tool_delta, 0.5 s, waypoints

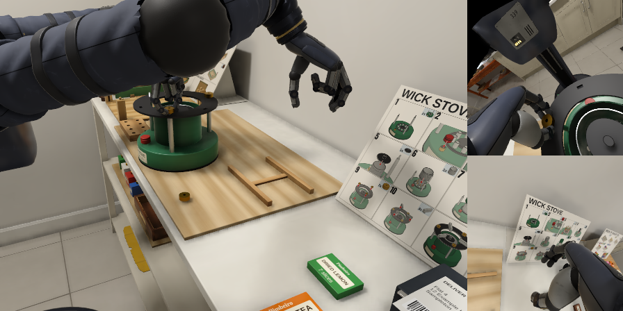R 162 217 695, 0 100 1, 99 0 -13, 56, tips 15 11 124, 24 82 125, 6 82 126, -10 40 66, -21 39 60. L -155 296 881, -1 100 0, 76 1 65, 17, tips 15 -30 124, 24 -62 126, 6 -63 125, -10 -43 56, -22 -42 51. Base. Camera 479, 1 43 90, 100 -2 0

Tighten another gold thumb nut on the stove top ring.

R500500500t500500500i500500500m500500500l500500500 L501499500500501451508t500505500i500495500m500495500r500501500l501500500 B500500500
